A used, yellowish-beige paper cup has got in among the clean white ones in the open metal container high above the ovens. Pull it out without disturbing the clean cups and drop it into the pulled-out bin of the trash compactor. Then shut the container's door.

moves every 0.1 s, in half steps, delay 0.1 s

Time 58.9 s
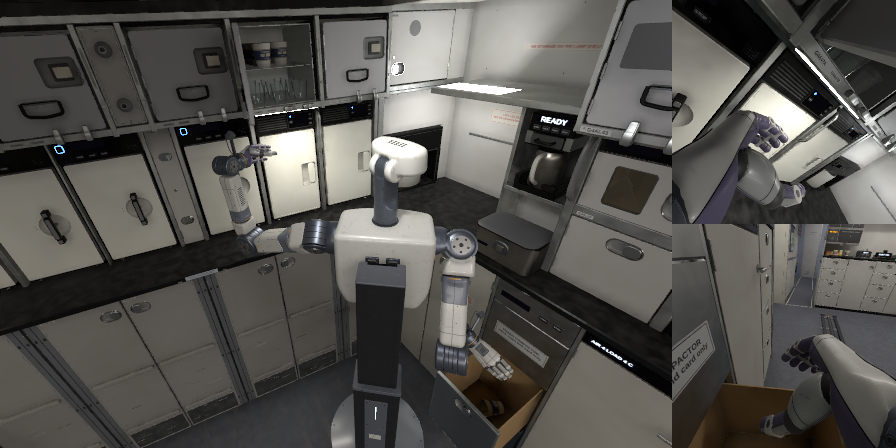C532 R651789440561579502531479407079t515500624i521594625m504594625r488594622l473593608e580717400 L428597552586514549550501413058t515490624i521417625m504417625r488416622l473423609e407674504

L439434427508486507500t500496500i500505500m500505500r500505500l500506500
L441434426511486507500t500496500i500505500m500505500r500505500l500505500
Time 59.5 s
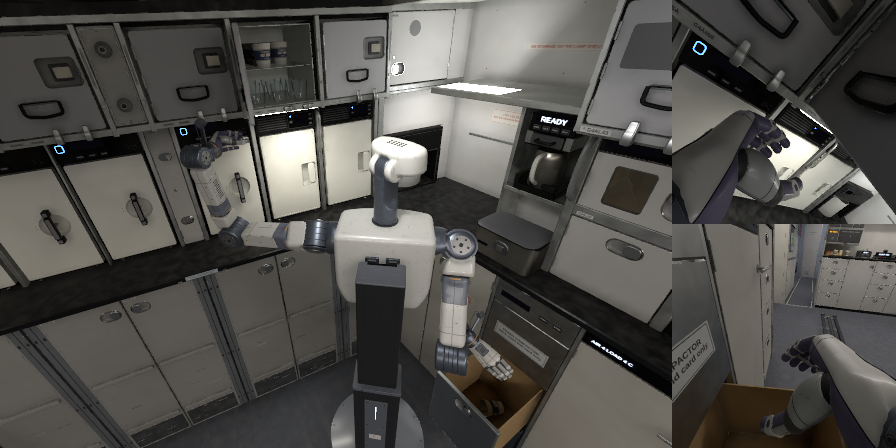C532 R651789440561579502531479407079t515500624i521594625m504594625r488594622l473593608e580717400 L409577530576515563562513423040t515482624i521427626m504426625r488426622l473433609e397655492

L502424448508488507500t500495500i500506500m500505500r500505500l500505500
L526432462506490506500t500495500i500506500m500505500r500505500l500505500
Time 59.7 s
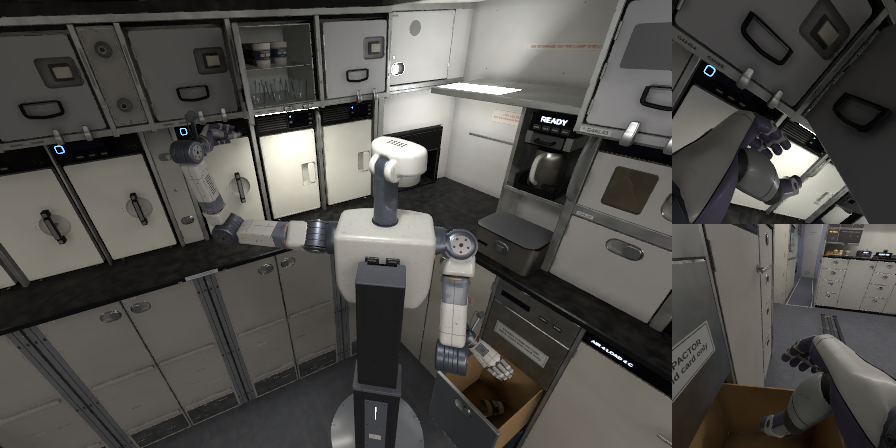C532 R651789440561579502531479407079t515500624i521594625m504594625r488594622l473593608e580717400 L406569523572515567565518426035t515480624i521430626m504429625r488429622l472436609e395648486

R500500500 L549442476503494505500t500495500i500506500m500505500r500505500l500505500
L560446484503494505500t500495500i500506500m500505500r500505500l500505500
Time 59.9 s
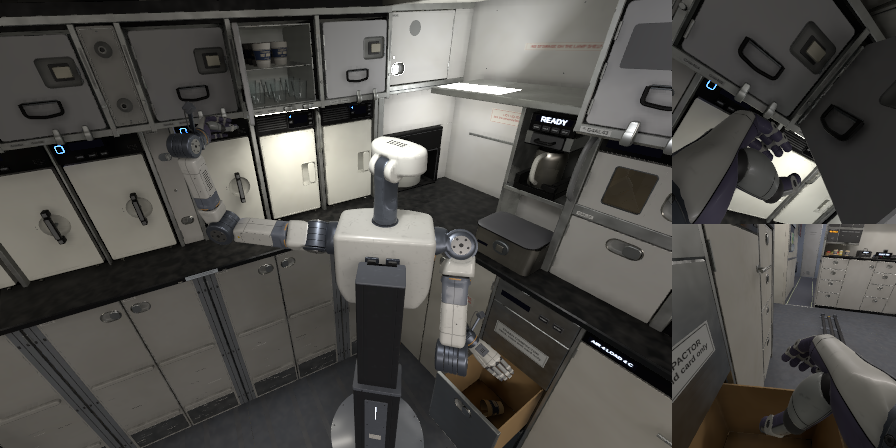C532 R651789440561579502531479407079t515500624i521594625m504594625r488594622l473593608e580717400 L408562519570515570567521429028t515477624i521434626m504433625r488432622l472440609e394642481

L567452491503496505500t500495500i500506500m500505500r500505500l500505500
L569456495502494508500t500495500i500506500m500505500r500505500l500504500
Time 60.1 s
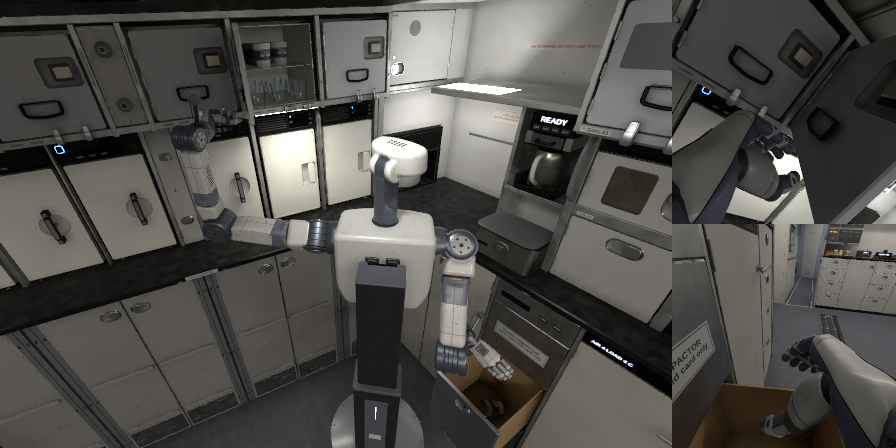C532 R651789440561579502531479407079t515500624i521594625m504594625r488594622l473593608e580717400 L412557517568516571568522430024t515474624i521437626m504435625r488435622l472442609e394637476

L576462507502492508500t499495500i500506500m500505500r500505500
L584468518501490509500t500495500i500506500m500505500r500505500
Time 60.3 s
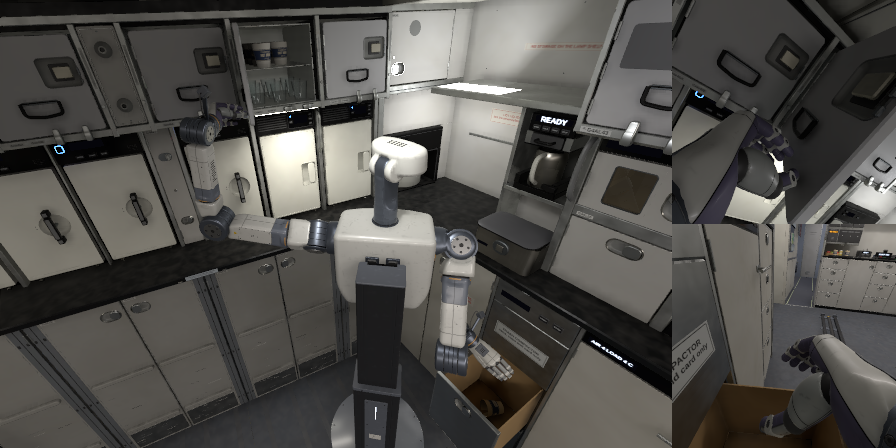C532 R651789440561579502531479407079t515500624i521594625m504594625r488594622l473593608e580717400 L421551516566517573569525432015t515470624i521441626m504439625r488439622l472446609e394632472

L592474530501488509500t500495500i500506500m500505500r500505500
L591480537501486509500t500495500m500505500r500505500
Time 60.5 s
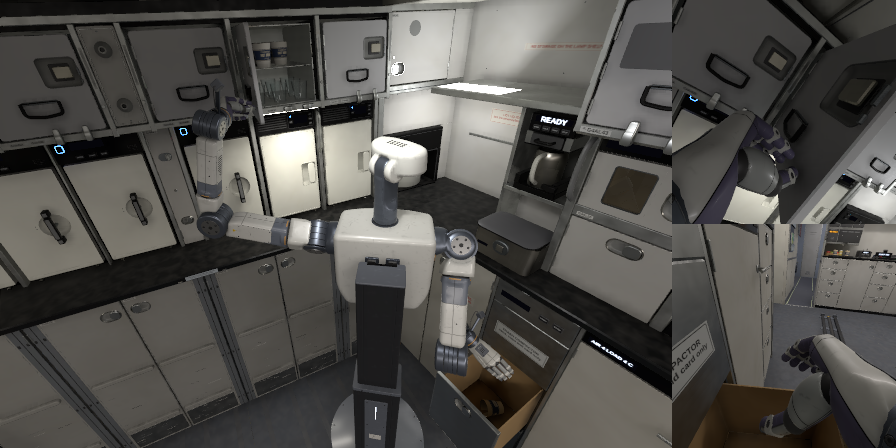C532 R651789440561579502531479407079t515500624i521594625m504594625r488594622l473593608e580717400 L429548518563519576571527435009t515467624i521445626m504442625r488442622l472447609e395627469

L587486546502484511500t500495500i500503499m500505500r500505500
L585492555502484511500t500495500m500504500r500504500
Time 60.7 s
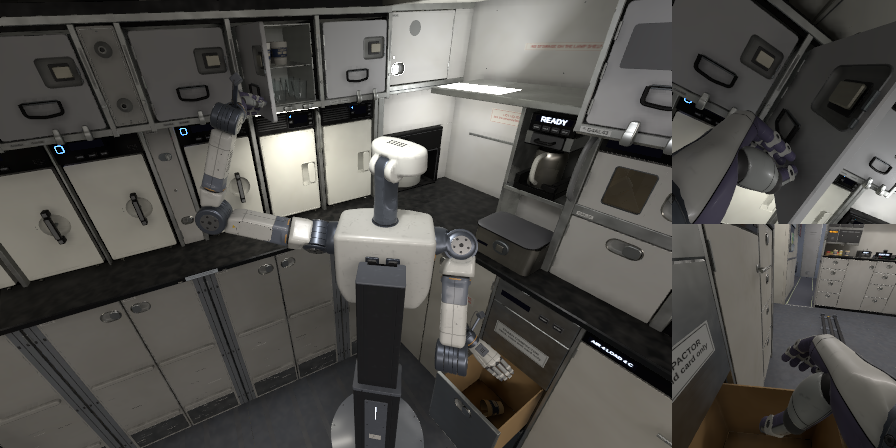C532 R651789440561579502531479407079t515500624i521594625m504594625r488594622l473593608e580717400 L438546522558521579573530438003t515464624i521448626m504445626r488445622l472447609e397621466

L579494560503484510500t500495500e525438492
L576496567502482508500t500498499i500501499e530434496
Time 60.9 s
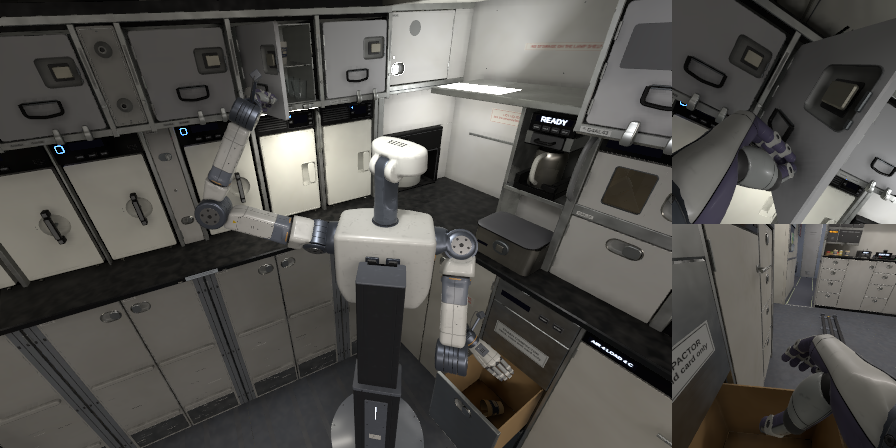C532 R651789440561579502531479407079t515500624i521594625m504594625r488594622l473593608e580717400 L447545527553523582575533443000t515462625i521449625m504448626r488448622l472447609e399615464

L570498573502482508500t500495498i500504499m500502499
L564500578503482510500
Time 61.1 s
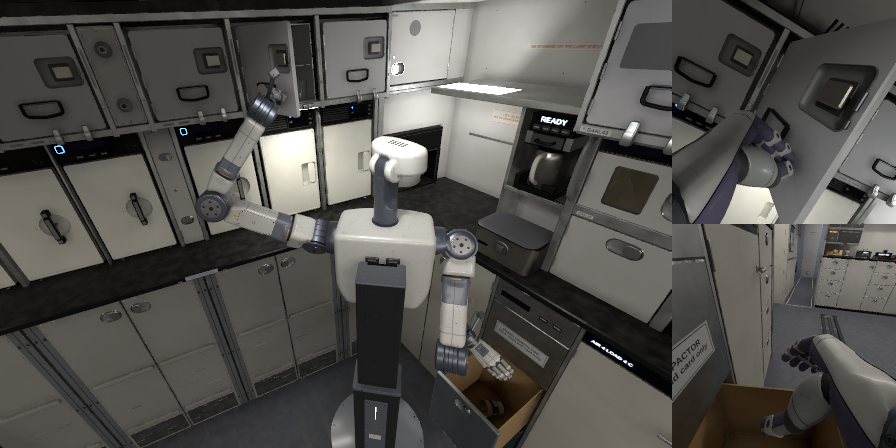C532 R651789440561579502531479407079t515500624i521594625m504594625r488594622l473593608e580717400 L454544534547524585577536448000t515460625i521448625m504449626r488449622l472447609e402608463

L557498582505484509500
L548498586505484509500
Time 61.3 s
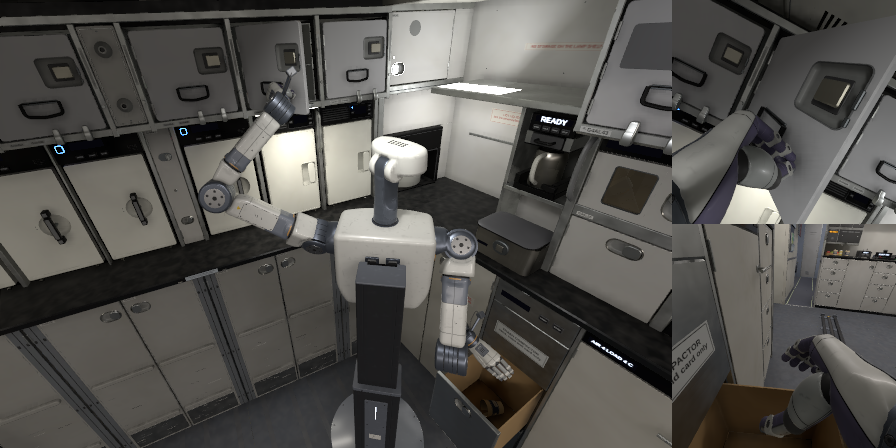C532 R651789440561579502531479407079t515500624i521594625m504594625r488594622l473593608e580717400 L461544542540524588579539453000t515459624i521449626m504450625r488449622l472447609e406601463

L541500590504482507500
L534502594504482507500
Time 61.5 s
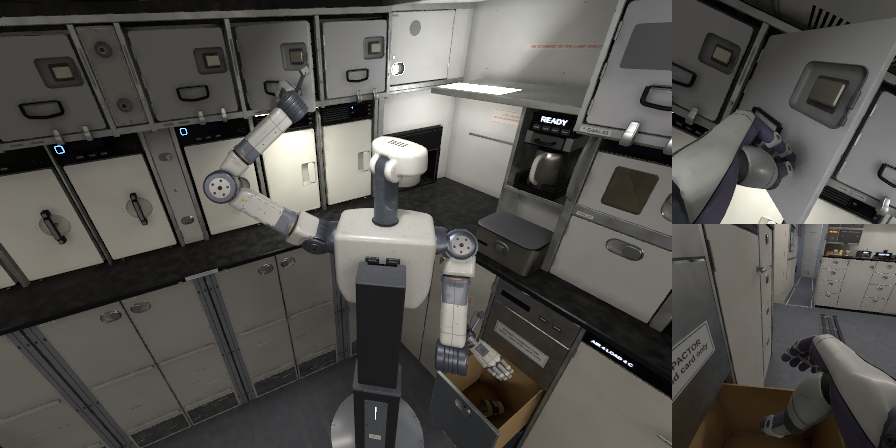C532 R651789440561579502531479407079t515500624i521594625m504594625r488594622l473593608e580717400 L466544551534524591581542458000t515459624i521449626m504450625r488449622l472447609e411594464

L526502592506484506500
L517502589507484508500e545460546
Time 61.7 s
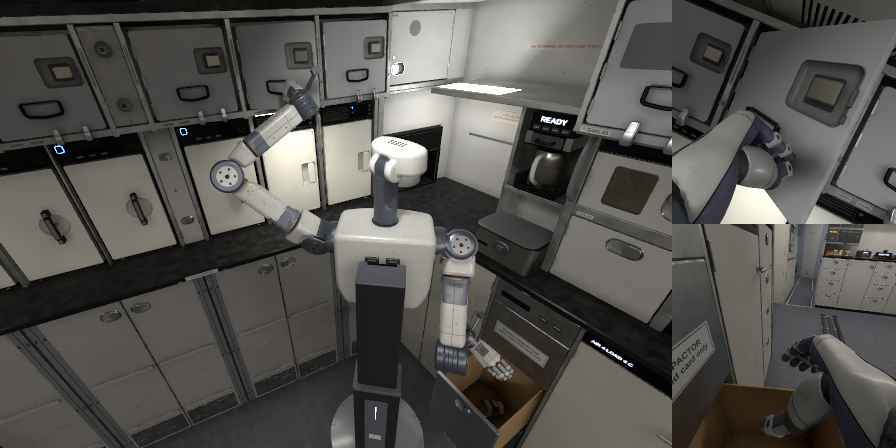C532 R651789440561579502531479407079t515500624i521594625m504594625r488594622l473593608e580717400 L469544560528524593582544464000t515459624i521449626m504450625r488449622l472447609e417587467

L510502585506484506500e536474562
L504502579506484506500e527488574
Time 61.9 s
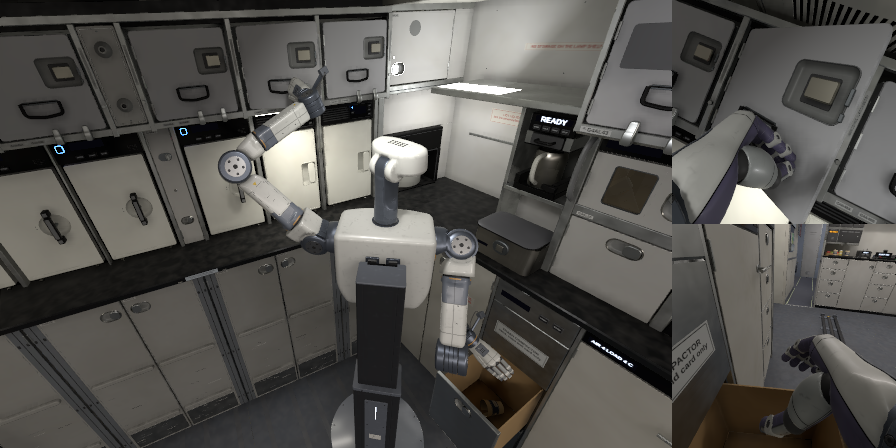C532 R651789440561579502531479407079t515500624i521594625m504594625r488594622l473593608e580717400 L471544569522522595583547470000t515459624i521449626m504450625r488449622l472447609e422583472

L497502571505486504500e520496570
L495502563505488504500e520498553
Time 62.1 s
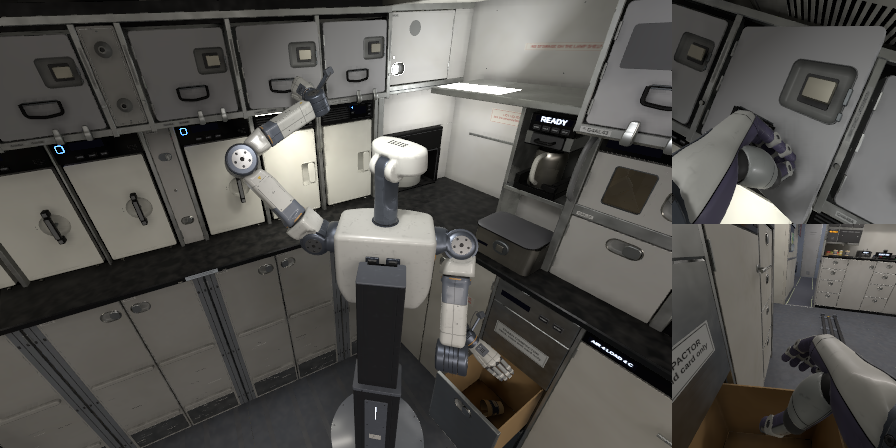C532 R651789440561579502531479407079t515500624i521594625m504594625r488594622l473593608e580717400 L472545577516521596583549475000t515459624i521449626m504450625r488449622l472447609e425581479

L495502551506490503500e516500544
L493502543506490503500e512504544
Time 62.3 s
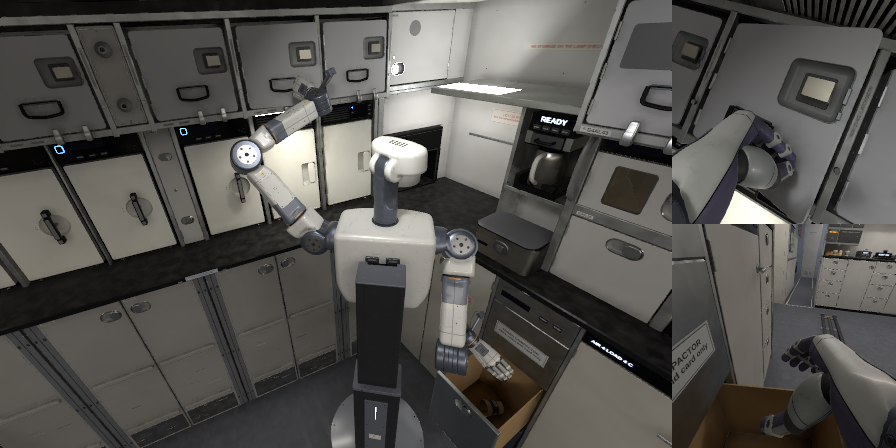C532 R651789440561579502531479407079t515500624i521594625m504594625r488594622l473593608e580717400 L471545585512520597584551479000t515459624i521449626m504450625r488449622l472447609e427581485

L490502543504490502500e511504540
L488504544504490502500e511506540
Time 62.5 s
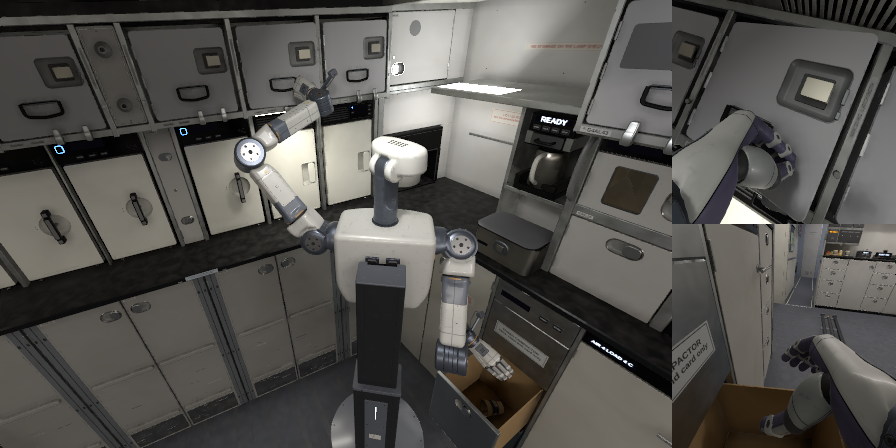C532 R651789440561579502531479407079t515500624i521594625m504594625r488594622l473593608e580717400 L470545589508518598584552483000t515459624i521449626m504450625r488449622l472447609e428581489

L491504544504492502500e510510541
L493504539504492502500e510508533
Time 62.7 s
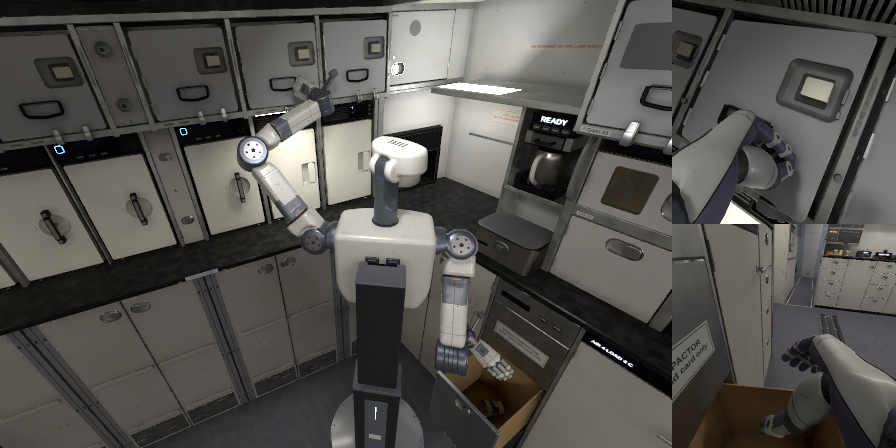C532 R651789440561579502531479407079t515500624i521594625m504594625r488594622l473593608e580717400 L469545593504517598584553487000t515459624i521449626m504450625r488449622l472447609e429582493

L494502525
hold
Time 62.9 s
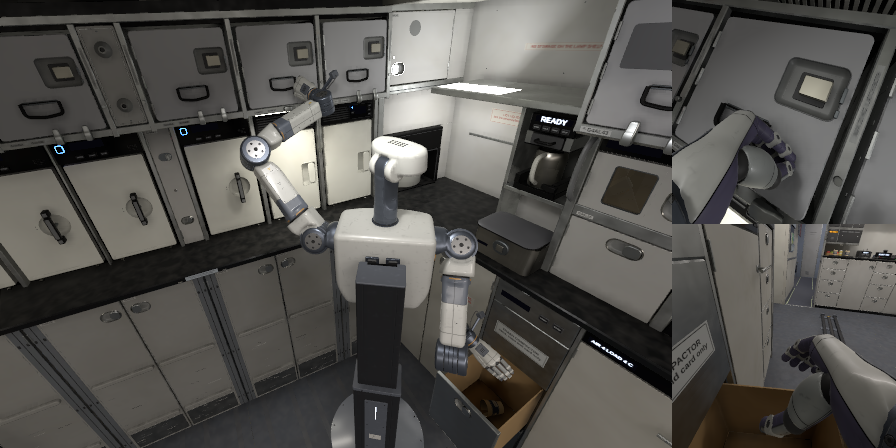C532 R651789440561579502531479407079t515500624i521594625m504594625r488594622l473593608e580717400 L468546598502516599584554490000t515459624i521449626m504450625r488449622l472447609e430583497

hold
hold
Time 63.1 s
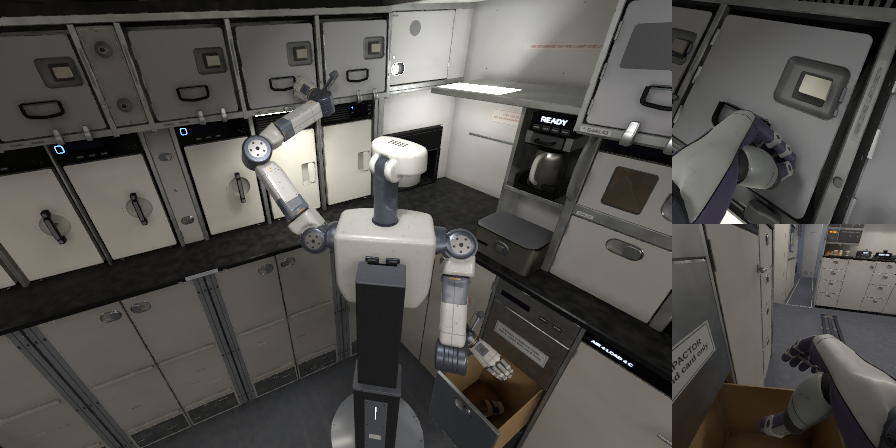C532 R651789440561579502531479407079t515500624i521594625m504594625r488594622l473593608e580717400 L468546599501516599583554491000t515459624i521450626m504450625r488449622l472447609e431583498

hold
L507504480t501499499i500500499m500498500r500498500l500498501
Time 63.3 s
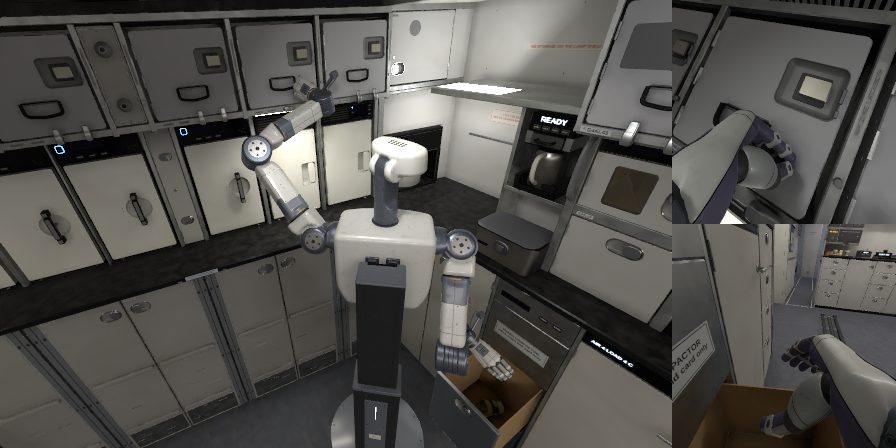C532 R651789440561579502531479407079t515500624i521594625m504594625r488594622l473593608e580717400 L468545599501516599583554491000t515459624i521450626m504450625r488449622l472447609e431583498

L513506455t500509501i500490501m499488501r499488501l497489502
L520512428t500520501i501480501m500477501r499477501l500482501
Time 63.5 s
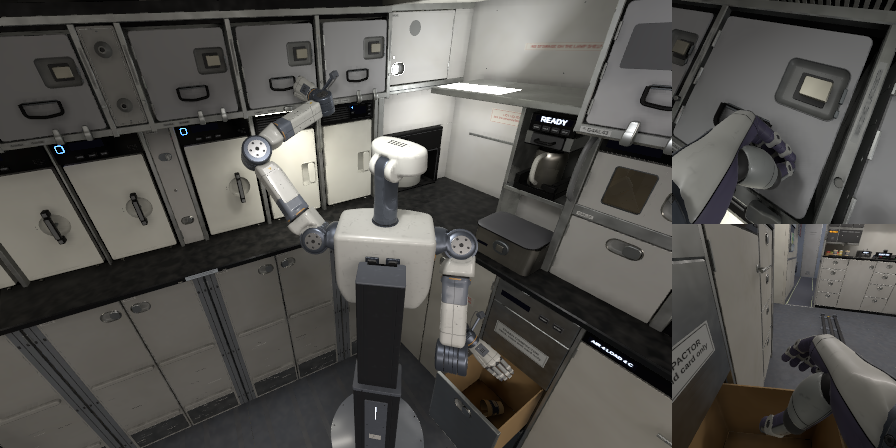C532 R651789440561579502531479407079t515500624i521594625m504594625r488594622l473593608e580717400 L468546598501516599583554491000t515460624i521449625m504450625r488449622l472446609e431583497

L523522412t500523500i500473500m500476500r500482500l500481500
L525542407i500483499
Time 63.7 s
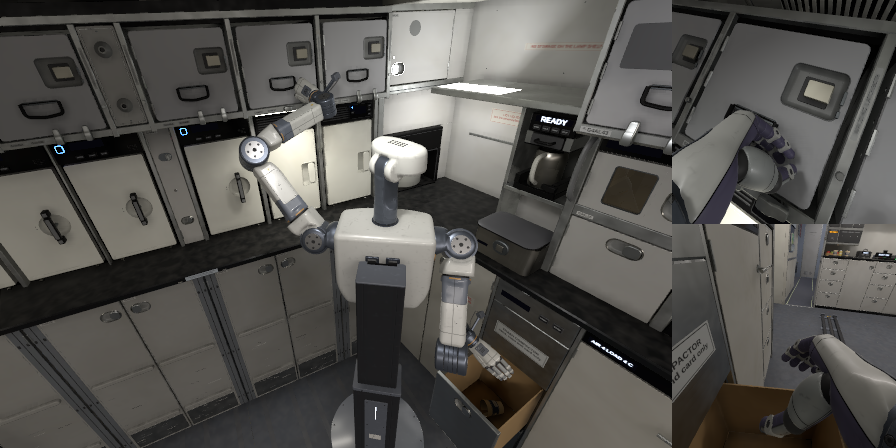C532 R651789440561579502531479407079t515500624i521594625m504594625r488594622l473593608e580717400 L470547591501516599583554491014t515468625i521440626m504438626r487437623l470436611e429583494

L525556411i499492499r501492499l501491499
L522560422l501494499
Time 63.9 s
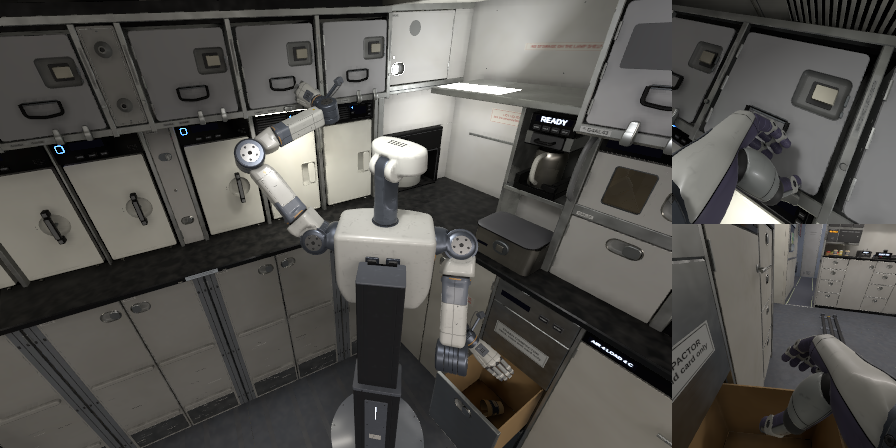C532 R651789440561579502531479407079t515500624i521594625m504594625r488594622l473593608e580717400 L472550581501515599583554491042t515482624i522424626m504424625r487428622l471426610e426583490

L519554433
L514540448
